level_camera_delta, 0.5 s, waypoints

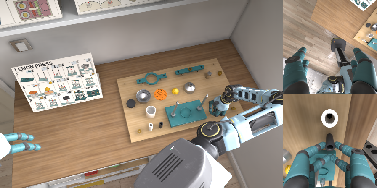R 414 1120 471, -16 99 -5, 25 -1 -97, 17, tips 19 -16 130, 19 17 131, -19 7 127, -19 -6 127. L -346 579 104, 0 100 0, 72 0 69, 112, tips 19 66 131, 19 -66 131, -19 -66 131, -19 66 131. Base. Camera 2047, 0 89 46, 100 0 0

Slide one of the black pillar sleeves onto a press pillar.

R472312505500500501485t500509497i500484494m500495498r500504498 L500500500 B500500500
